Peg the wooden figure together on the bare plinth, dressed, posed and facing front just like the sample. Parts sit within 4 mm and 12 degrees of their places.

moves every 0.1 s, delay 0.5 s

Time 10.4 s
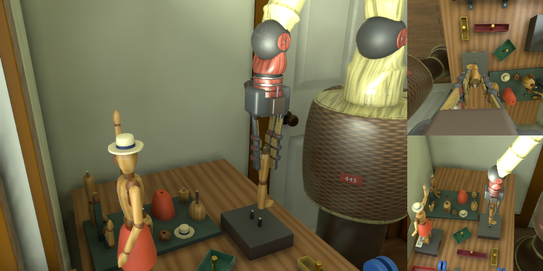C521 R536584433500600499409500459025e584428468

R500518501501499500500
R500515501
R500511501
R501508501
hold
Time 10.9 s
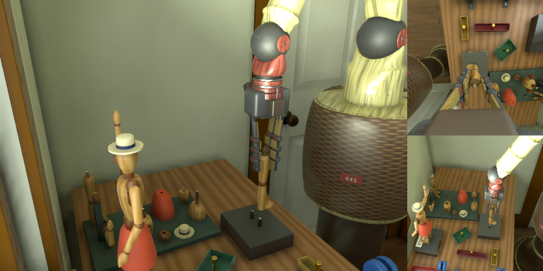C521 R536587433501600500409500459025e583429468

hold
hold
R501504501
R501509501
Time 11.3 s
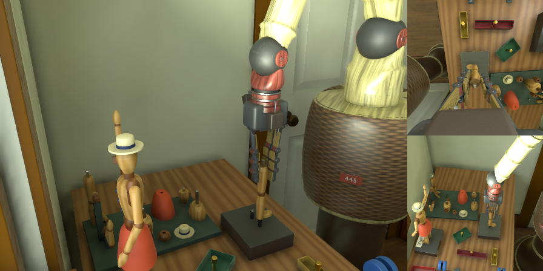C521 R535593433501600500409501458025e579433465

R501512501
R501510500
R501507501
R501503501
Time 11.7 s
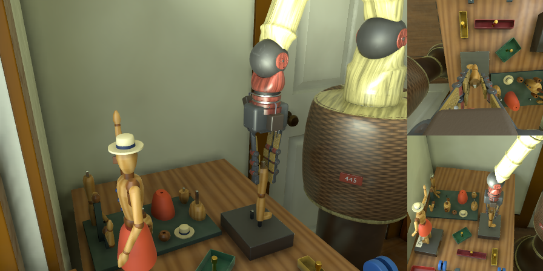C521 R535594434500600500409500458025e578434464

R501501501
hold
hold
R501501501500500500514
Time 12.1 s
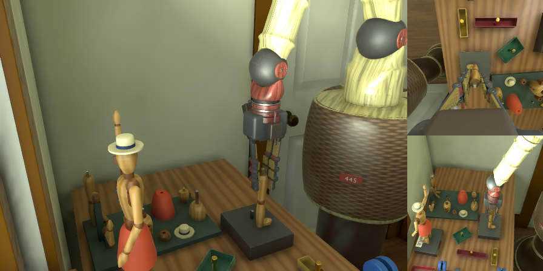C521 R535599433501600500409501458025e575437462

hold
hold
hold
hold
